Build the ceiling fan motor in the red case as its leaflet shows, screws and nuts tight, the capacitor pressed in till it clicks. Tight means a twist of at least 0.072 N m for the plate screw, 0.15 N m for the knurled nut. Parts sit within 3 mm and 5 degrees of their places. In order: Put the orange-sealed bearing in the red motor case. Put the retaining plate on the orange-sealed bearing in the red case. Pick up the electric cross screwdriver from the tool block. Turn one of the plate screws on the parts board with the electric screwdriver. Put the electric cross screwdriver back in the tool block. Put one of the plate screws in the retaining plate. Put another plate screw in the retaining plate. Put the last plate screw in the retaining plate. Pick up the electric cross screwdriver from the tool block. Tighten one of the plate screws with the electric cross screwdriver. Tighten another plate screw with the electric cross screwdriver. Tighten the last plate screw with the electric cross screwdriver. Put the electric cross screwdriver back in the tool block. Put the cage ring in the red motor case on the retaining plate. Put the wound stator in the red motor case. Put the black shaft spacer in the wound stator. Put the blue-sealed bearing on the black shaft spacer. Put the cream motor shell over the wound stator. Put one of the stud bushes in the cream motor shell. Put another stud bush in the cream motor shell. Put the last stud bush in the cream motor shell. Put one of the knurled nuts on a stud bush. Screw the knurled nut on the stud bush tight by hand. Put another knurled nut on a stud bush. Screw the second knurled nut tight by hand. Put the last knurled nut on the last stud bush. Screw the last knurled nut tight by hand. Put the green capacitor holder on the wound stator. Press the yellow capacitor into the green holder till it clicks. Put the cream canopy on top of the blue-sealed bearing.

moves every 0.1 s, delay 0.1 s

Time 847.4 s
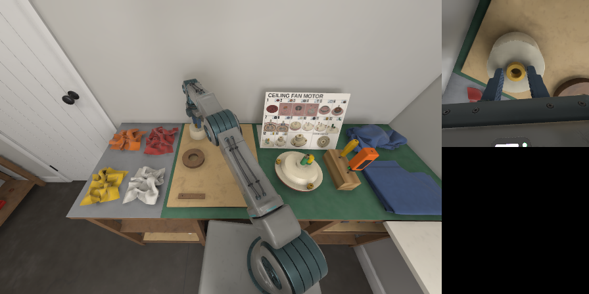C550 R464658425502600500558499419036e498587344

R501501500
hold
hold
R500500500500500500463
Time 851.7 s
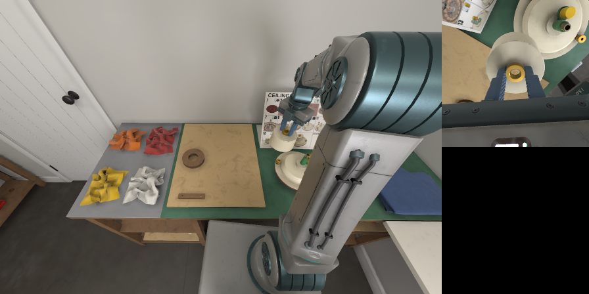C550 R566616369502600501558500419029e540522291

R535498479
R534498481
R534500482
R534505483
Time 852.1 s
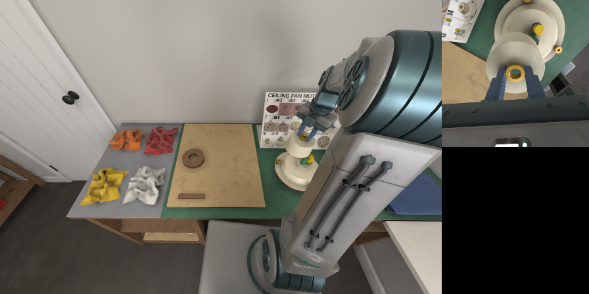C550 R581615360502600501558500419029e543521287

R525518488
R514531494
R505535498
R502531499
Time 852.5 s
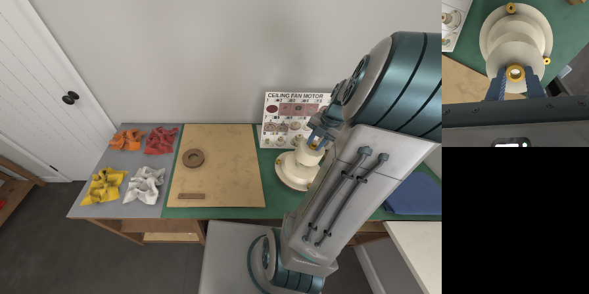C550 R590624356502600500558499419029e547522290

R500522498
R499513499
R499506500
hold
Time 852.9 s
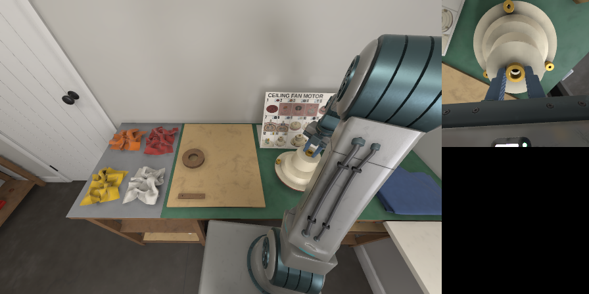C550 R590633355502600501558499419029e548524295

hold
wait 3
R500500499
hold
R500501499
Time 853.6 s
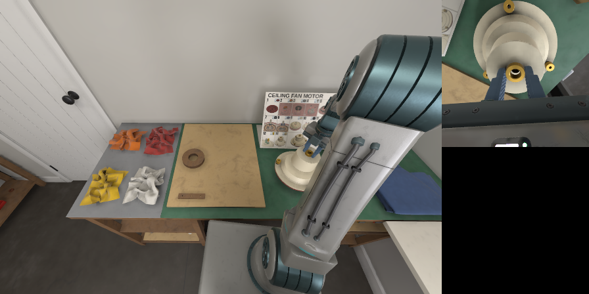C550 R590633355502600501558499419029e548524295

R500502500
R500502500
R500502500
R500502500
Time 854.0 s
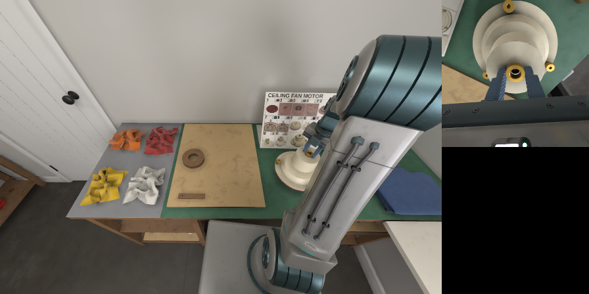C550 R590634355502600501558499419029e548524295

R500502500
R500502501
hold
R500501500
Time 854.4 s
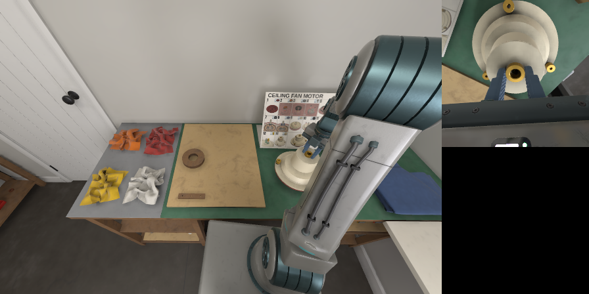C550 R590635356502600501558499419029e548525296

R500502500
R500504500
R500504500
R500503500
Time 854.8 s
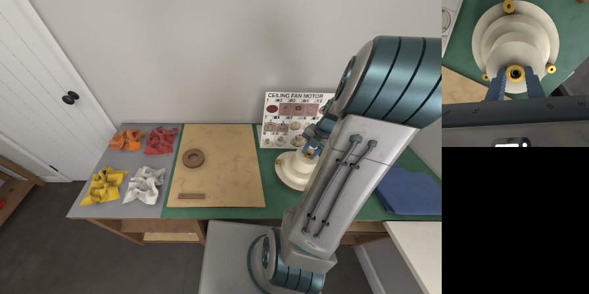C550 R590636356502600501558499419029e548525297

R500502500
R500502500
R500502500
R500502499
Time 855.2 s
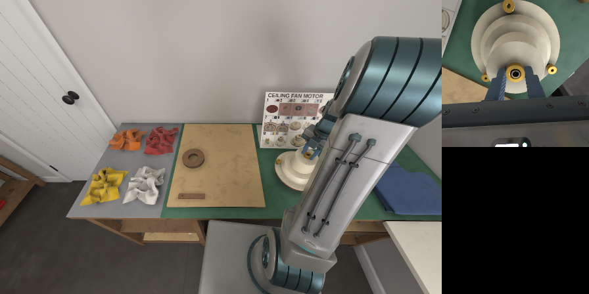C550 R590637356502600501558500419029e549525297

R500502499
R500502500
hold
R500502500
hold
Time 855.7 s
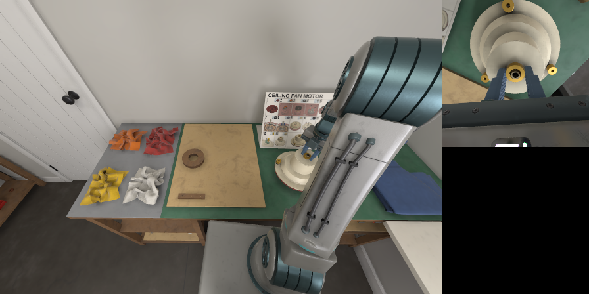C550 R590638355502600501558499419029e549525298

R500503500
R500500500
hold
hold
hold
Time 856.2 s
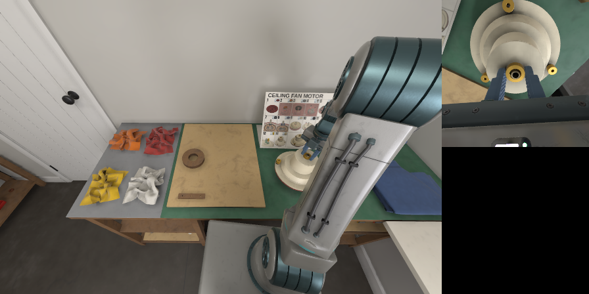C550 R590638355502600501558499419029e549525298

hold
hold
R500500500500500500519
hold
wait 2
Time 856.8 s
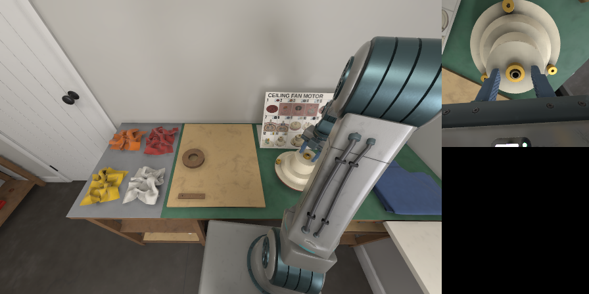C550 R590638355502600501558499419048e549525298

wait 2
R501496500
R502490500500500500505
R501480500
R499471499500500500509
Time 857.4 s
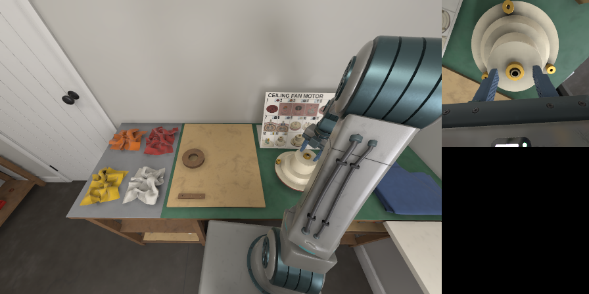C550 R590635355502600501558499419053e549525297

R495463493
R491461486500500500511
R486465476
R484472469500500500507
